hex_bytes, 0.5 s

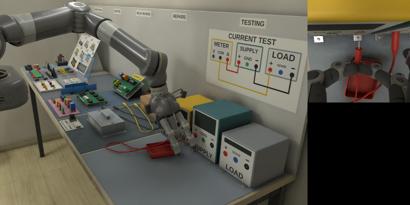R 62 468 897, 23 97 0, 44 -10 -89, 0, tips 0 -13 158, 30 98 175, 0 7 161, -30 95 176. Base. Camera 509, 0 35 94, 100 0 0

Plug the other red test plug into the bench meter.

8BB7F57E9800738807FFF8007D18278007CC80C80084184E8007D2817800800800
